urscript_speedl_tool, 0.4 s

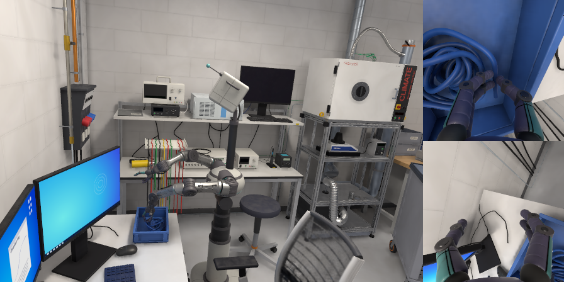R -395 726 1687, -83 56 9, 52 69 51, 70, tips 0 -41 96, 8 40 97, -8 40 97. L -324 951 1577, -28 96 0, -95 -28 -13, 2, tips 0 9 97, 8 -5 98, -8 -3 97. Camera 1756, 2 26 97, 100 -8 0

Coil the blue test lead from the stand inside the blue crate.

speedl(in_tool([0.000, 0.000, 0.000, 0.00, 0.00, 0.00]), a=5) # right
rq_move(40) # right
set_thumb([0.000, 0.000, 0.000]) # right
set_index([0.000, 0.000, 0.000]) # right
set_middle([0.000, 0.000, 0.000]) # right
speedl(in_tool([0.010, 0.006, 0.054, -0.06, -0.02, -0.24]), a=5) # left
rq_move(255) # left
set_thumb([0.000, 0.000, 0.000]) # left
set_index([0.000, 0.000, 0.000]) # left
set_middle([0.000, 0.000, 0.000]) # left
